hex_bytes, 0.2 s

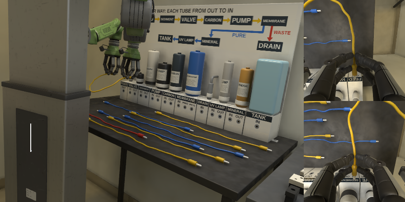R -106 183 1403, -7 100 -6, -78 -2 63, 1, tips 19 -7 147, 18 10 147, -18 12 146, -18 -12 145. L -219 182 1500, -6 100 -7, -70 1 71, 1, tips 18 7 147, 18 -9 148, -18 -11 146, -18 13 145. Base. Camera 351, 2 21 98, 100 -9 0

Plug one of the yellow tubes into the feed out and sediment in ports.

7F080382B8037EE800FFF8008008008008008008008008008008008007EF7FD82C8017ED800FFF800800800800800800800800800800800800800800800
